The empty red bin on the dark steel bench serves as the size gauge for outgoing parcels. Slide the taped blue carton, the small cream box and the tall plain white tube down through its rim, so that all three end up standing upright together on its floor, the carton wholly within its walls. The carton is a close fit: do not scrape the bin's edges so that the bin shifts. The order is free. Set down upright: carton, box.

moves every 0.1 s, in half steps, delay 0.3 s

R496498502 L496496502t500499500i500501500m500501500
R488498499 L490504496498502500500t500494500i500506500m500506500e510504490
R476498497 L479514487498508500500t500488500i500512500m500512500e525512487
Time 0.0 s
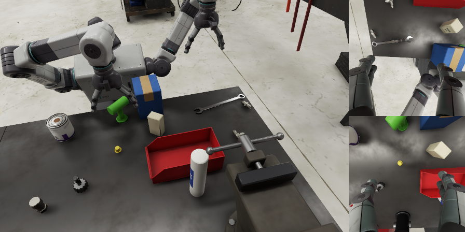C545 R443629397500600500597500522126t500425646i512574647m488574647e355599426 L528608459500600500403500478126t500575645i512426647m488426647e519595542

R458498492 L459526474496514498500t500489500i500511500m500511500e533516481
R440496489 L442538459492520498500t500491500i500511500m500511500e541520476
R438496489 L428548451490524500500t500493500i500511500m500511500e535516472
R450496492 L424554449488526499500t500495500i500511500m500511500
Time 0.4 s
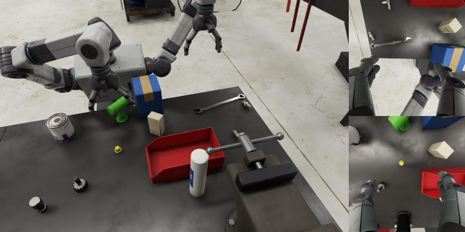C545 R438629396500600500597500522126t500425646i512574647m488574647e351599426 L523612456500600498401500483110t500564646i512437647m488437647e523597541

R472498497 L426554449488526499500t500494500i500504500m500504500
L426554447488526501500t500493500i500503500m500503500
L426554447490526504500t500501500i500503500m500503500e518500455
R498498502 L426554447490528504500t500492501i500511500m500511500e522504445
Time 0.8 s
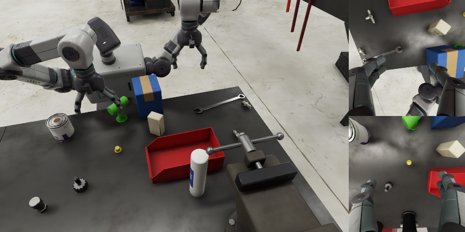C545 R428629393500600500597500522126t500425646i512574647m488574647e342600425 L508624444501600491400501502091t500556646i512449647m488449647e528599536

L424554445488528503500t500498500i500501500m500501500
L424554445488526503500t500493500i500503500m500503500
L426552449488526503500t500500499i500496500m500496500e513502435
L428552451490526504500t500501499e513506431
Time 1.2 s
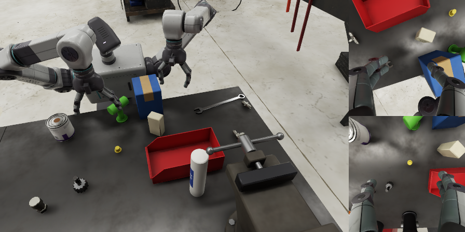C545 R428630393500600500597500522126t500425646i512574647m488574647e342600425 L492636432496599484403500522079t500550647i512455647m488455647e531599526

L442544457492522506500e503500444
L457530468494516504500
L475514483494510502500
R496496504 L488504495
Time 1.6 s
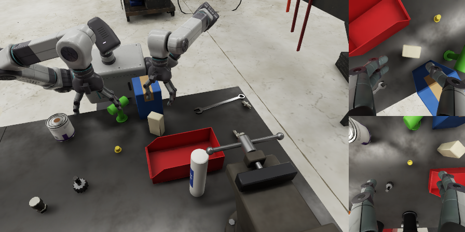C545 R428630393500600500597500522126t500425646i512574647m488574647e342601425 L478648421491597479408500540082t500550646i512452647m488452647e532599514

L496498502
hold
hold
hold
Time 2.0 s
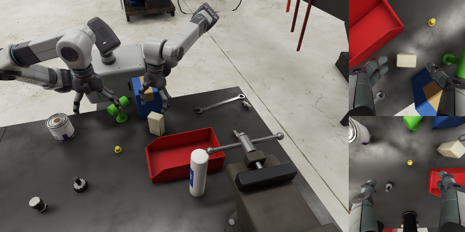C545 R428629394500600500597500522126t500425646i512574647m488574647e342600425 L474650418489597477410500544082t500551645i512451647m488451647e532598512

hold
R496496504 L498494504
R496494504
L496496502
hold
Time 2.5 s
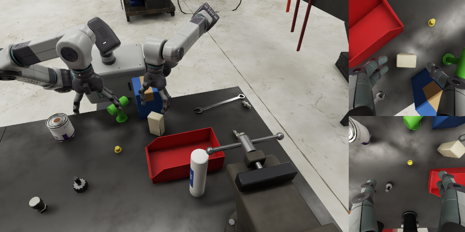C545 R428629393500600500597500522126t500425646i512574647m488574647e342600425 L474650418489597477410500544082t500551645i512451647m488451647e532598512

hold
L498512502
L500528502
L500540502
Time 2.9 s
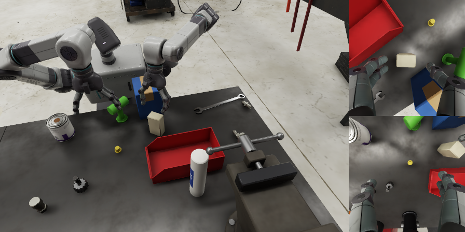C545 R428629394500600500597500522126t500425646i512574647m488574647e342600425 L474650418489597477410500544082t500551645i512451647m488451647e532598512

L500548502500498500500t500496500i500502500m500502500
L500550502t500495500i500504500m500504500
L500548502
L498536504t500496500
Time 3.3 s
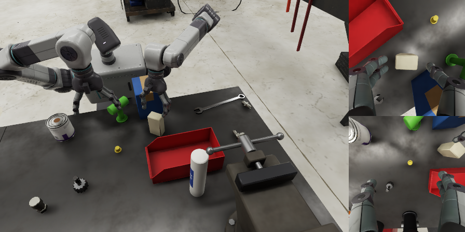C545 R428629394500600500597500522126t500425646i512574647m488574647e342600425 L474658418489597477410500543082t500550645i512451647m488451647e533600511

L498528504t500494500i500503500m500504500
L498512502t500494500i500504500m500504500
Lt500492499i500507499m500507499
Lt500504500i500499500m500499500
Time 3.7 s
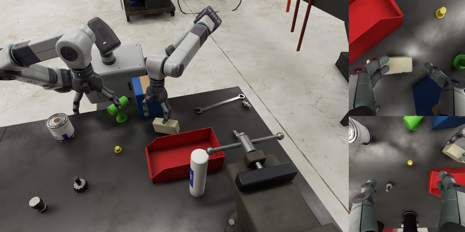C545 R428629394500600500597500522126t500425646i512574647m488574647e342600425 L475667418489597477410500543072t500544645i512455647m488455647e535601510

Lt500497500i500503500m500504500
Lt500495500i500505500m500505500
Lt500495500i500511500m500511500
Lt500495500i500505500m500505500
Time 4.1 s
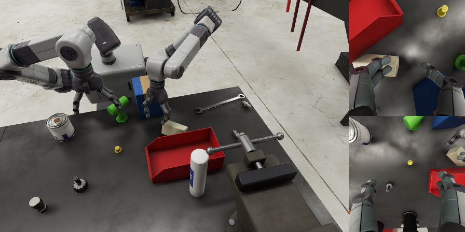C545 R428629394500600500597500522126t500425646i512574647m488574647e341600425 L475668418489597477410500543066t500541645i512458647m488459647e535601509

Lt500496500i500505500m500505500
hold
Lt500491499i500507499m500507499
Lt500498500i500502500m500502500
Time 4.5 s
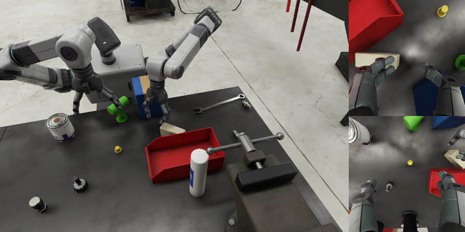C545 R428629394500600500597500522126t500425646i512574647m488574647e341600425 L475668418489597477410500543050t500534645i512466647m488467647e535601509

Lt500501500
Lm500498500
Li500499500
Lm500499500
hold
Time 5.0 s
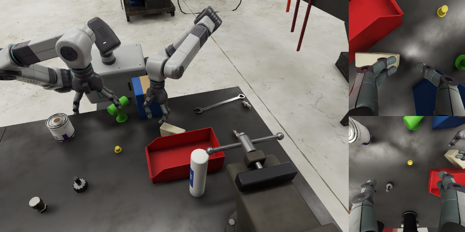C545 R428629394500600500597500522126t500425646i512574647m488574647e342600425 L475668418489597477410500543045t500532645i512470647m488470646e535601509

L500496504500494500500t500506500i500494500m500494500
L504496506502486500500t500508500i500492500m500492500
L512494509504472500500e496496500
L519494513504456498500e498498502
L525494515504446498500e500500502
L527492517506440498500e498498502
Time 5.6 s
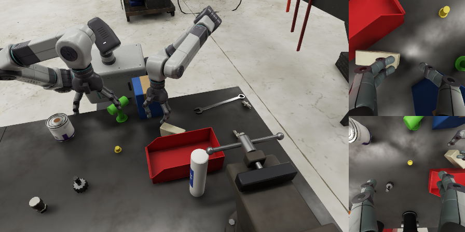C545 R428629394500600500597500522126t500425646i512574647m488574647e342600425 L476668419491597477407499536056t500537645i512464647m488464646e534601511

L527490517506438500500e498498498
L529492517508436500500e500498498
L529492517508438500500e496494498
L527494517506440500500e502502496
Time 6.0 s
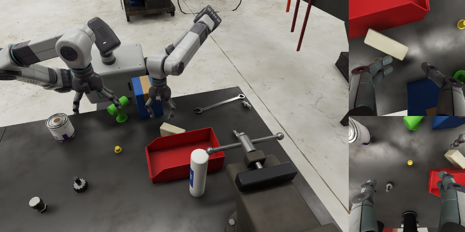C545 R428629394500600500597500522126t500425646i512574647m488574647e342600425 L482667422500598479400499495061t500539645i512462647m488462646e535601513

L529492517506440502500e500502498
L529492515506438502500e492494504
L529490515506440502500e490490506
L527492517504442504500e508506498
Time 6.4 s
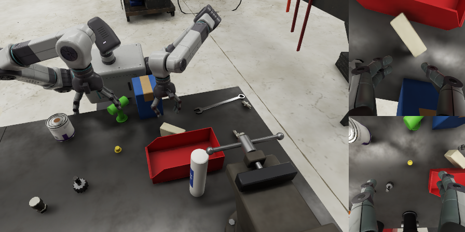C545 R428629394500600500597500522126t500425646i512574647m488574647e341600425 L489666426507599486413499450061t500539645i512462647m488462646e535601514

L523494515504450504500e512510497
L518496511502464502500e502504496
L508496506502480500500
hold
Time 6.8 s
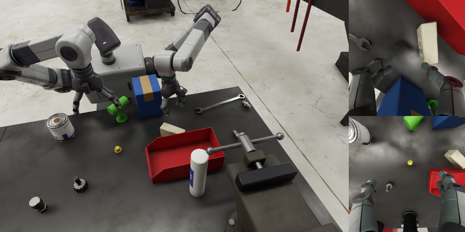C545 R428629394500600500597500522126t500425646i512574647m488574647e341600425 L496665429509599493444499417061t500539645i512462647m488462646e536602516

hold
L498496502
hold
L492498496496500494500
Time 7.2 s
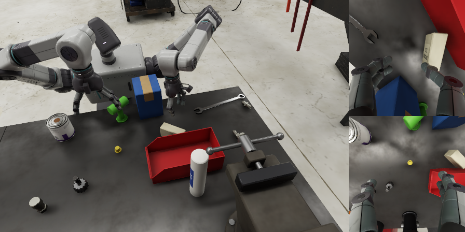C545 R428629393500600500597500522126t500425646i512574647m488574647e341600425 L498665430509600496455500411061t500539645i512462647m488462646e536602517

L481502483493500486500e487486469
L465506466487500473500e475476441
L450512446478500459500e452462414
L445520439476500455500e438462401
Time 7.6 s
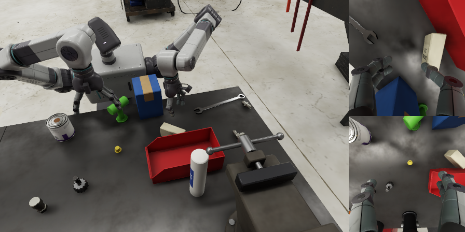C545 R428629394500600500597500522126t500425646i512574647m488574647e342600425 L496665428514599493455500411061t500539645i512462647m488462646e535601514

L450536448480500459500e451484392
L466550464485500471500e487520395
L485556485490500490500e520544421
L500550500e530546447
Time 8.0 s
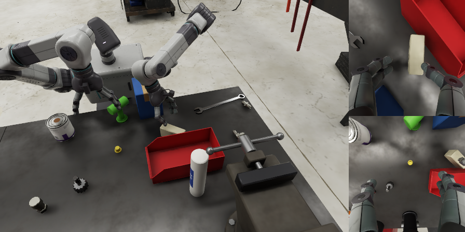C545 R427629393500600500597500522126t500425646i512574647m488574647e342600425 L487670416543588479455501411061t500539645i512462647m488462646e524594495

L502538506e526540461
L500522504t500494500i500506500m500506500e517530473
L498510502t500489500i500511500m500511500
Lt500488500i500512500m500512500
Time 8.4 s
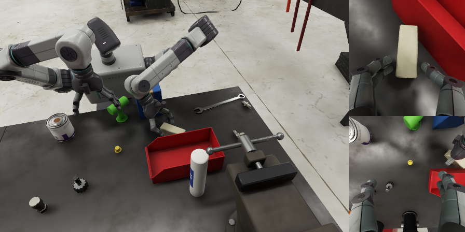C545 R428629394500600500597500522126t500425646i512574647m488574647e341600426 L485681414547585476455499411061t500539645i512462647m488462646e529603482

Lt500489500i500512500m500512500
Lt500498500i500502500m500502500
Lt500492498i500506498m500506498
R498498502 Lt500484494i500511496m500511496
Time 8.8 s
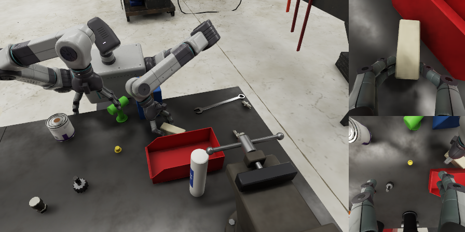C545 R427629393500600500597500522126t500425646i512574647m488574647e341600425 L485683414547585476455499411038t500528645i512473647m488473647e530604481

Lt500479492i500515495m500515495
hold
Lt500480493i500516495m500516495
hold
hold
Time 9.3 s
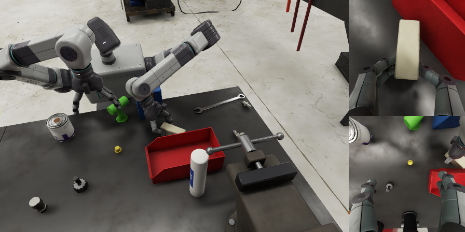C545 R427629393500600500597500522126t500425646i512574647m488574647e341600425 L485683414547585476455499411034t500526644i512475646m488474646e530604481

L496488502504500506500e516520493
L496476504507498514500e532536495
L498464504513496527500e540540508
L498452506518494537500
L496446506520494543500
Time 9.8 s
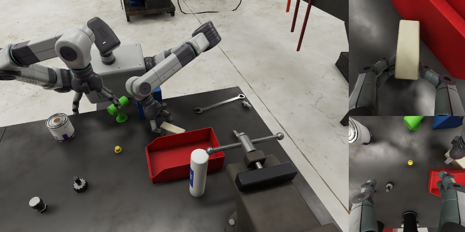C545 R427629393500600500597500522126t500425646i512574647m488574647e341600425 L484681414543588478456500410034t500526644i512475646m488475646e533608481

L496442504520492545500
L498446498520492545500
L500446492518490545500
L503446486518488545500
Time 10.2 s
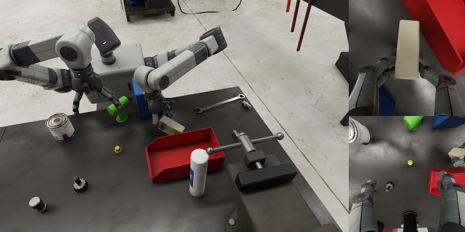C545 R428629394500600500597500522126t500425646i512574647m488574647e341600425 L483670415514599493460500408034t500526644i512475646m488475646e541615486

L505446484516488547500
L507448482516488547500
L507448480514486547500
L505450480512486547500
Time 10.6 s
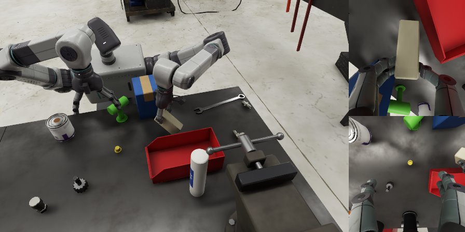C545 R428629393500600500597500522126t500425646i512574647m488574647e341600425 L483659412480598506468500405034t500526644i512475646m488475646e545621487

L505452480512486547500
L507452474510486546500
L508456464508486544500
L510464444508488542500
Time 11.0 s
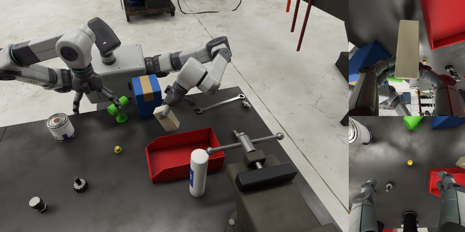C545 R428629394500600500597500522126t500425646i512574647m488574647e341600425 L485648408446583512478500402034t500526644i512475646m488475646e548626486

L511476422506488538500
L510490412503490526500e475518431
L510500412501492516500e469520427
L507502434500494510500e471512441
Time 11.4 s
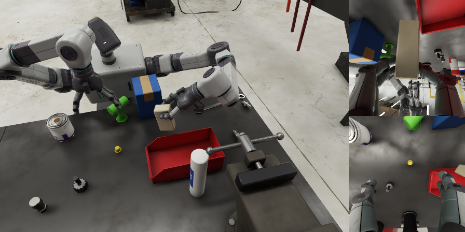C545 R428629394500600500597500522126t500425646i512574647m488574647e341600425 L487640395421561510488500401034t500526644i512475646m488475646e547630480

L504500458500496506500
L501498482
hold
hold
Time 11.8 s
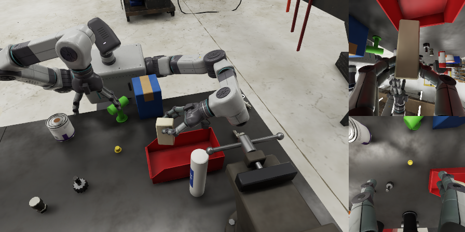C545 R428629393500600500597500522126t500425646i512574647m488574647e341600426 L489641380416553507492500400034t500526644i512475646m488475646e542633469

hold
L496510502
L496526502
L496540502
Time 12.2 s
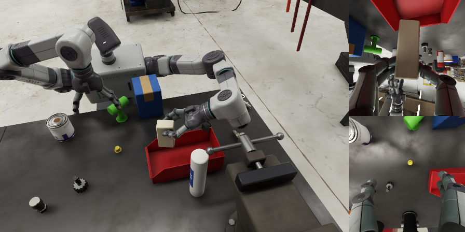C545 R428629394500600500597500522126t500425646i512574647m488574647e341600425 L489641379416553507492500400034t500526644i512475646m488475646e541633468

L496550502
L496556502
L498556502
L496554502
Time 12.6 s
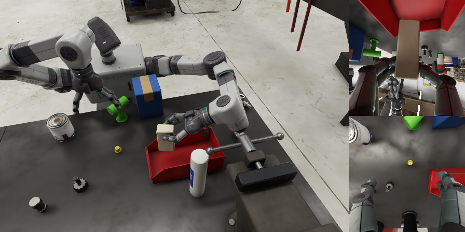C545 R428629394500600500597500522126t500425646i512574647m488574647e341600425 L489650379416553507492500400034t500526644i512475646m488475646e543635469

L496552502
L496542502e502524494
L498530502
L498520502
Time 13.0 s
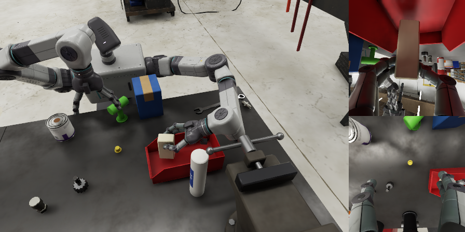C545 R428629394500600500597500522126t500425646i512574647m488574647e341600425 L489662379416553507492500400034t500526644i512475646m488475646e545639470

L496510502
hold
L498498504
hold
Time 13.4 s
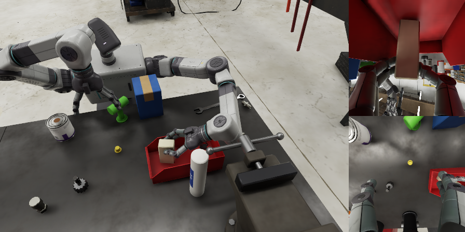C545 R428629393500600500597500522126t500425646i512574647m488574647e341600425 L489668379416553507492500400034t500526644i512475646m488475646e546642470

hold
Lt500485495i500512497m500512497
Lt500495499i500504499m500504499
Lt500501500i500499500m500499500
Lt500501500i500499500m500499500
Lt500501500i500498500m500498500
Lt500501500i500498500m500498500
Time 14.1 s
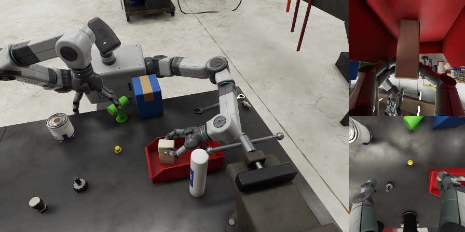C545 R428629394500600500597500522126t500425646i512574647m488574647e341600425 L489668379416553507492500400037t500528645i512474646m488473646e546642470

Lt500504500i500495500m500495500
Lt500506500i500495500
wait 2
L498494502t500501501
L498482502m500499501
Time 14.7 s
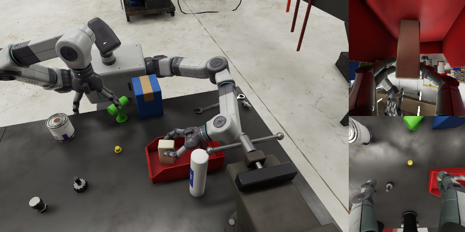C545 R428629394500600500597500522126t500425646i512574647m488574647e341600425 L489668379416553507492500400048t500533645i512468646m488468646e546642470

L496464502
L496442502
L496430504
L498438504
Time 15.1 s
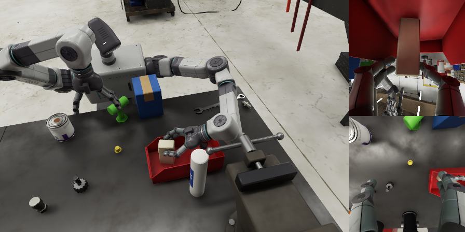C545 R428629393500600500597500522126t500425646i512574647m488574647e341600425 L489665379416553507492500400050t500534646i512468646m488467647e546641470

L498454502
L498478502
L498490502
L498496502
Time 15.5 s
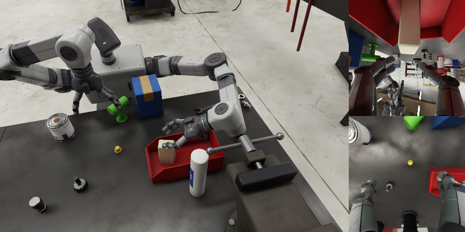C545 R428629394500600500597500522126t500425646i512574647m488574647e341600425 L489653379416553507492500400050t500534646i512467646m488467647e544636470

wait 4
L496498504
hold
hold
hold
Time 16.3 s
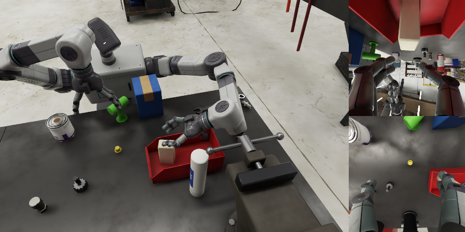C545 R428629394500600500597500522126t500425646i512574647m488574647e341600425 L489652379416553507492500400050t500534646i512467646m488467647e544636470

Lt500504500i500496501m500496500
Lt500521501i500478502m500479501
Lt500544495i500459497m500454495
Lt500556484i500447488m500443485
Lt500546480i500453482m500457484
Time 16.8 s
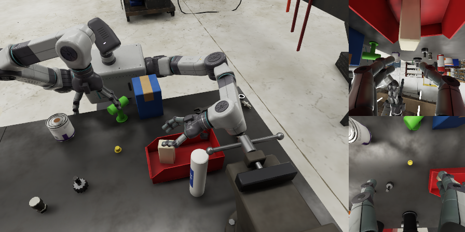C545 R428629394500600500597500522126t500425646i512574647m488574647e341600425 L489652379416553507492500400063t500541646i512461648m488461648e544636470

Lt500526484i500470484m500474485
Lt500508493i500485490m500488491
Lm500494495
Lt500504495i500498498
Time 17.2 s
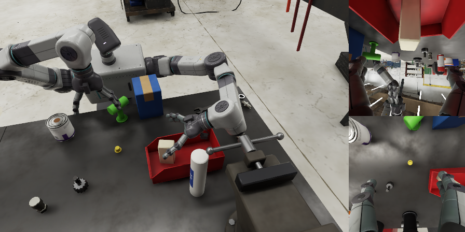C545 R428629394500600500597500522126t500425646i512574647m488574647e341600425 L489652379416553507492500400126t500597631i512403633m488404633e544636470

Lm500501500
L493494512500504498500t500496504i500507504m500508504
L489492526498512494500t500489509i500513508m500512508
L480486547497522486500t500488510i500513508m500513508e494488498
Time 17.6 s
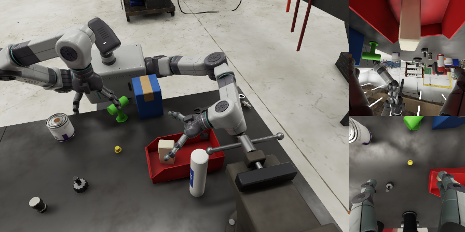C545 R428629394500600500597500522126t500425646i512574647m488574647e341600425 L489652379416553507492500400126t500601626i512398629m488400630e544636470

L471482571495532480500t500489509i500512508m500511508e494482502
L464478586493538476500t500491507i500506504m500505504e494474508
L462478594491542474500t500496503i500505503m500504502e492468510
L462478594489544473500i500501501m500502501e490466510
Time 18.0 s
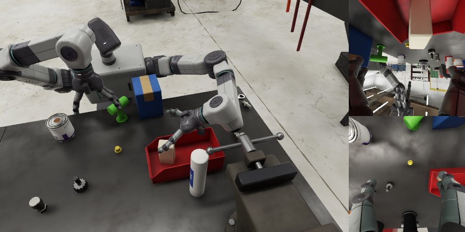C545 R428629393500600500597500522126t500425646i512574647m488574647e341600425 L485650389423561518477499403126t500589637i512412638m488415640e544633471

L462478594489544473500t500495502i500504502m500506502e491470512
L462476594487542475500t500498501i500501501m500500501e493472516
L462478598483544477500t500497502i500502501m500501501e493472518
L462478596481544479500t500493503i500506502m500505502e495474520
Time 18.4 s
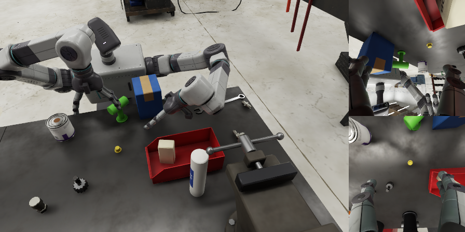C545 R428629394500600500597500522126t500425646i512574647m488574647e341600425 L478646409445576534448499415126t500584640i512416641m488419642e543626476

L462476598481544481500t500501500i500501501m500499500e493472520
L462478596479542483500m500498499e495474522
L462480598477542483500e495476522
L464478596479540487500e493478522
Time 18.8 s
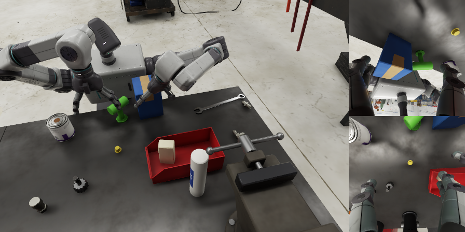C545 R428629394500600500597500522126t500425646i512574647m488574647e341600425 L471642430470588536423499436126t500579643i512420642m488422644e542620482

L466480593478540489500e493480522
L471484575480534493500
L480486553486524495500
L489492532494512498500
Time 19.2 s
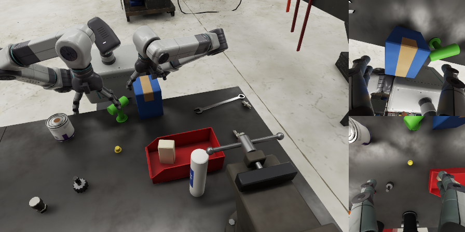C545 R427629394500600500597500522126t500425646i512574647m488574647e341601425 L464639451490596525407500464126t500583641i512418642m488419642e541615488

hold
hold
L498498500500500500500
hold
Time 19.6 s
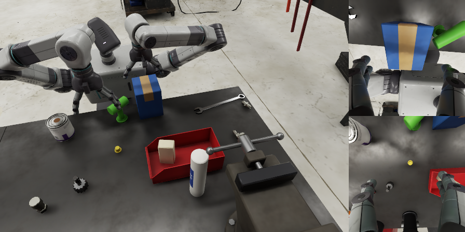C545 R427629394500600500597500522126t500425646i512574647m488574647e341600425 L461637459495598520403500475126t500583641i512418642m488419642e541612491

L496504504
L498516504
L500532502
L500544500t500497501i500501500
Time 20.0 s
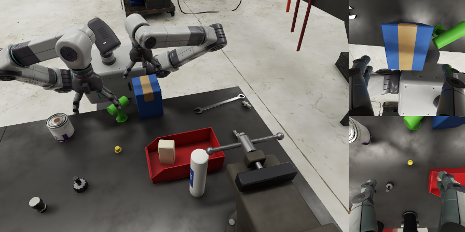C545 R428629394500600500597500522126t500425646i512574647m488574647e341600425 L461638458495598520403500475126t500583641i512418642m488419642e541613491

L500546500t500496502i500502501m500501501
L500544502t500493503i500505502m500504502e512522491
L498536502t500499500i500500501m500501500
L498528502500502500500t500495502i500504502m500505502
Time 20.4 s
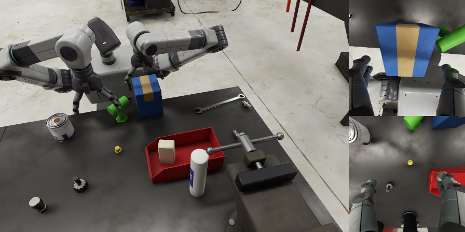C545 R428629393500600500597500522126t500425646i512574647m488574647e341600425 L461647458495598520403500475126t500581642i512419642m488419642e543615491

L498518502t500491504i500508503m500508503
L498504502500500500500t500503499i500501500m500500501
Lt500506498m500497499
Lt500502500i500506501m500507501
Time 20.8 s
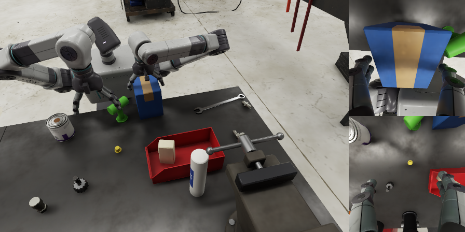C545 R428629394500600500597500522126t500425646i512574647m488574647e341600425 L461654458495598520403500476126t500574645i512424645m488424645e545618490

Lt500492501i500510502m500511502
Lt500485502
Lt500487501i500507501m500506501
L498498502t500495500i500502500m500501500
